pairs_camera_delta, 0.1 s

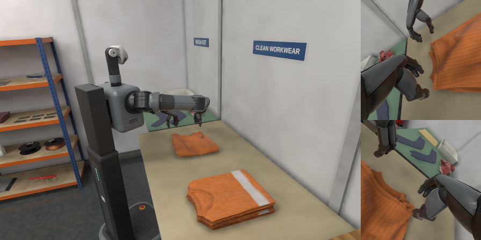R 143 28 1732, 9 95 31, -29 -27 92, 46, tips 17 15 123, 26 78 124, 6 78 124, -15 78 121. L -63 41 1713, -2 95 33, -82 18 -55, 46, tips 17 -16 123, 26 -78 124, 6 -78 124, -15 -78 121. Base. Camera 791, -6 -92 -38

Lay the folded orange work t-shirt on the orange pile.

R: position x=+0 y=+2 z=+1 rotation rx=-0.7 ry=+0.1 rz=-0.2 grip=+3 thumb thumb_x=+0 thumb_y=-2 thumb_z=+0 index index_x=+0 index_y=+2 index_z=+0 middle middle_x=+0 middle_y=+2 middle_z=+0 ring ring_x=+0 ring_y=+2 ring_z=+0 | L: position x=+0 y=+2 z=-2 rotation rx=-0.6 ry=-1.9 rz=-0.6 grip=+3 thumb thumb_x=+0 thumb_y=+2 thumb_z=+0 index index_x=+0 index_y=-2 index_z=+0 middle middle_x=+0 middle_y=-2 middle_z=+0 ring ring_x=+0 ring_y=-2 ring_z=+0 | base forward=+0 left=+0 turn_left=+0.0
